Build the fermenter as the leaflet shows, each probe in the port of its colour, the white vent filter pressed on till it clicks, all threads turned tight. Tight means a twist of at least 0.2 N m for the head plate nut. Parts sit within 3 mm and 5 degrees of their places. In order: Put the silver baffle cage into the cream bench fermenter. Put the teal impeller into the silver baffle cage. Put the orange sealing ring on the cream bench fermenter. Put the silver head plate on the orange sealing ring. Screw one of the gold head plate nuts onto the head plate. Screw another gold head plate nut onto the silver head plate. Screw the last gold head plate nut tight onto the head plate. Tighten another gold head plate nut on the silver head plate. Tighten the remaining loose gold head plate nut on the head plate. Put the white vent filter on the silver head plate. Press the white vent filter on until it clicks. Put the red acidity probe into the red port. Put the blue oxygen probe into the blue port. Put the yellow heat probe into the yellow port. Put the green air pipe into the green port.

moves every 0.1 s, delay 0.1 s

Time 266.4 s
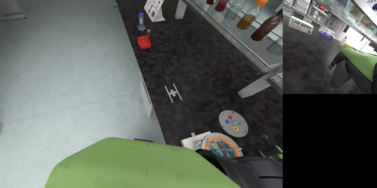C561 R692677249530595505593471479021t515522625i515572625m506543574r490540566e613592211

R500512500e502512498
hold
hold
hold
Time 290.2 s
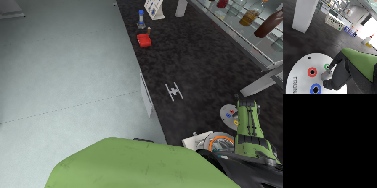C561 R671682307504600500600496493021t515522624i516572626m506544574r490540566e601609253

R500506501
hold
R499501500
hold
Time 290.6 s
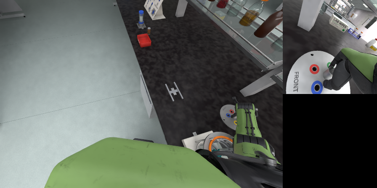C561 R672685307504600500600496499021t515522624i516572626m506544574r490540566e601609254

Rt500504500i499494499
R500501499t501504500i500493499
Rt501504500
Rt501505500i500495500
hold
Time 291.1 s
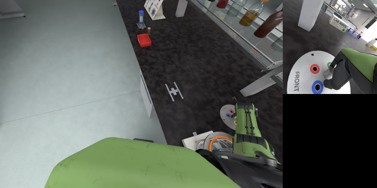C561 R671685307504600500600496499016t514524624i515566625m506544574r490540566e601609254

Rt501505500i500496500
Rt501505500i500501500
Rt501506500
Rt501506500
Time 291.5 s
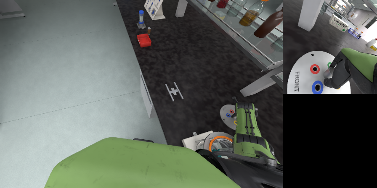C561 R671685307504600500600496499013t514526625i515565626m506544574r490540566e601609255

Rt501507500
Rt501507500
Rt501508498i500494499
Rt503522492i503480493m500500497r500500498
Rt505534484i506468486r500500497
Rt506538482i507465483m500500497
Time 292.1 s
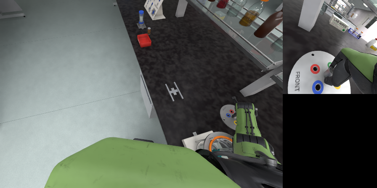C561 R671685307503600500600497499009t514530625i515564625m506544574r490540566e601609255

Rm500500497r500500497
Rm500500497r500500497
Rm500500497
Rm500500497r500500497
hold
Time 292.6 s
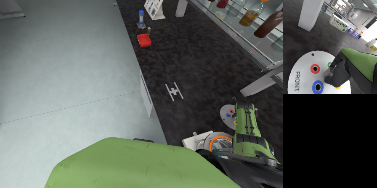C561 R671685307504600500600496499007t514531624i515563625m507544569r490541561e601609254

R501499498m500500497r500501497
R501498498500501500500
R502496498500503500500m500500497r500501498
R502494498500504500500
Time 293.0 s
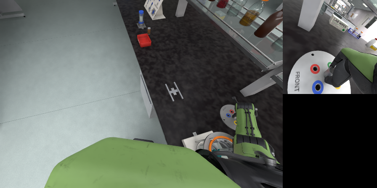C561 R671685307504600500600496498007t514531624i515563625m507544566r490541558e600610253

R502492499500504500500t505537482m500500497r500501498
R501489500500504500500
R501487501500504499500
R500484502500504499500
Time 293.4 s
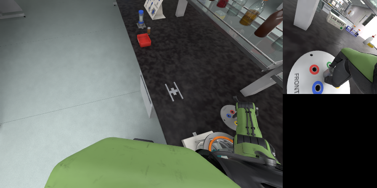C561 R670684306503600499600497492007t515531624i515563625m507544563r490542556e600609253

R499484502500505499500
R499484502501505499500
R499481503501504499500
R497487503500503500500t506524488i505476487m500501500r500501500
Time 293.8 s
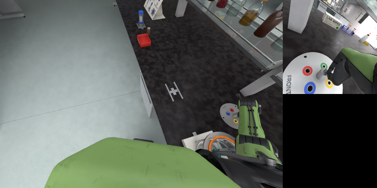C561 R672678307504600500599496486000t512545620i517552622m507544563r490543556e602608253

R499500500499503501500t507523488
R500504499t503494505i499505504m499499512r500498511
R499502499500501501500t504495504
Rt503498504i499503503r500498509
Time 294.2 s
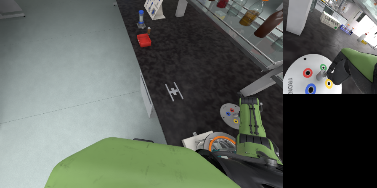C561 R672677307504600500598496483000t512543622i517553624m506543568r490541561e602608254

Rt502502501i500497500
Ri500494500
R500500500t501512496i502487496m500500499r500500499
R500500499t502518492i503482492m500500498r500500498
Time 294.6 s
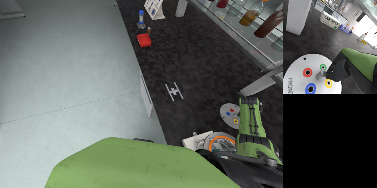C561 R671677307503600499598497482000t515542625i516554626m506543575r490540566e602608254

R499499494498501500500t502509495i502491495
R498498487495502500500t501491499i500508499m501500500r500499500
R499495482493504501500t501479501i499519501m500500501r500500501
R499492481492505501500t500479501i499519501
